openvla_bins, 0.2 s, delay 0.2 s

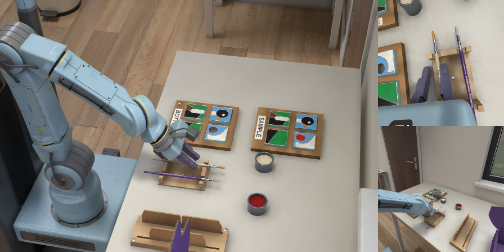R 9 92 1571, 69 61 40, -20 68 -70, 20. Camera 1193, -3 -72 -70

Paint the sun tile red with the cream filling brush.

128 129 128 128 128 128 71
